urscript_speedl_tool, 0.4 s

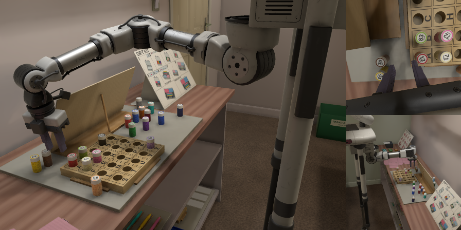R -353 426 769, 6 98 17, 96 -1 -28, 36. Base. Camera 525, 0 39 92, 100 1 0

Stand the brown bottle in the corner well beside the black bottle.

speedl(in_tool([0.030, -0.114, 0.028, -0.03, 0.21, 0.13]), a=5)
rq_move(171)
set_base([0.000, 0.000, 0.000])
